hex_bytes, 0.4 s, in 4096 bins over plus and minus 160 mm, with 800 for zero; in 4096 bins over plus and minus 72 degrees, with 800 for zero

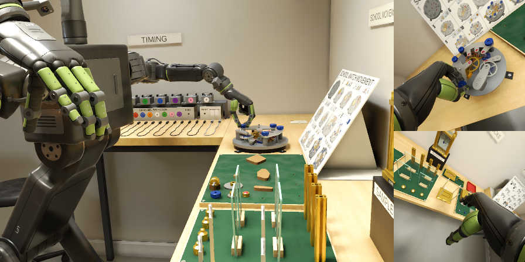R -179 89 474, 0 100 0, 93 0 -36, 96, tips 15 -12 123, 21 106 124, 4 106 125, -13 107 122, -28 104 102. L 159 280 1365, 1 100 0, -99 1 13, 10, tips 28 -35 123, 24 -64 126, 4 -56 123, -10 -42 57, -22 -41 52. Base. Camera 344, -1 21 98, 100 5 0

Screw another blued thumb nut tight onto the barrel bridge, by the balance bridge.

8018058018008008000008008008008008008008008008008008008008008008008028017DA800800800D428CE95A8818226E98557EE78182B8027FC8037FB7FE80C800800800
